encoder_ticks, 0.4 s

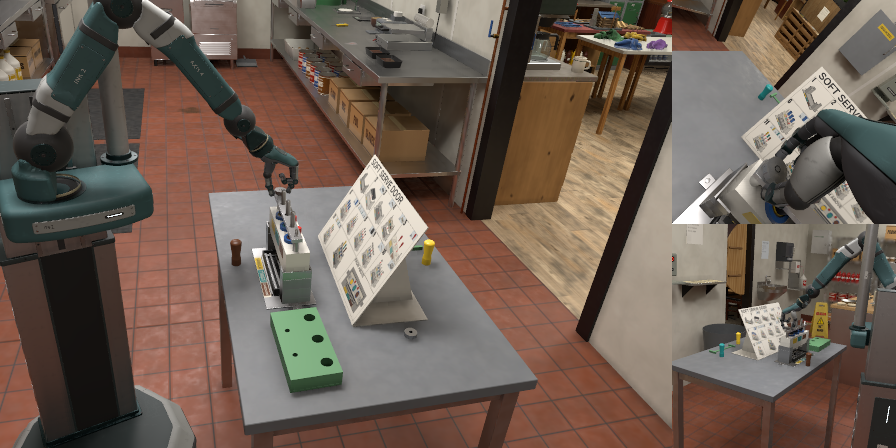R joints -81 26 117 -1 0, 128 538 1053, 0 1 -100, 15 99 2, 21, tips 14 19 125, 18 66 126, 6 43 73. Torso joints 748. Base. Camera 1329 -102 1714, -72 49 -49, 53 84 7
1125,2345,3381,2035,2048,21,14,19,125,18,66,126,6,43,73,748,0,0,2048

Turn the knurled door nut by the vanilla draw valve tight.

1126,2345,3381,2035,2048,4,3,32,125,29,54,124,6,43,73,748,0,0,2048
